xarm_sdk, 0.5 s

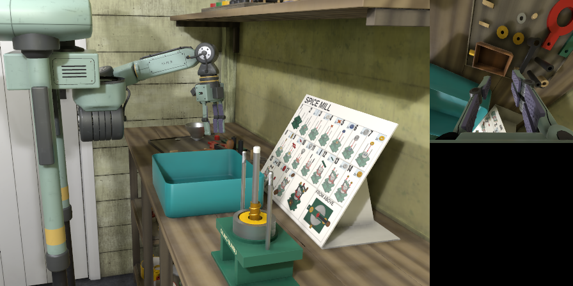R 591 201 127, 6 -14 -99, 88 48 -1, 41. Base. Camera 194 -1147 448, 28 93 -25, 96 -28 1
arm.set_servo_cartesian([590.5, 201.3, 127.4, -179.4, 8.5, 118.5])
arm.set_gripper_position(294)
base.move(0.0, 0.0, 0.0)

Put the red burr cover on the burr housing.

arm.set_servo_cartesian([626.0, 322.9, 101.8, -180.0, 3.7, 108.8])
